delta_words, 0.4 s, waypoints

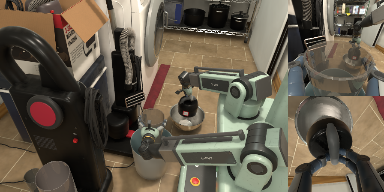R 316 1035 1278, 28 91 32, -35 -21 91, 17, tips 0 -21 144, 12 13 146, -12 12 146. L 41 893 904, 13 17 98, 99 0 -13, 120, tips 0 73 145, 12 -64 147, -12 -64 147. Camera 1313, 0 63 78, 100 0 0

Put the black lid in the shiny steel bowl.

R down 72 tipaway 0 close 15t500533482i500473486m500475487 L down 72 close 15t500465506i500538501m500539501
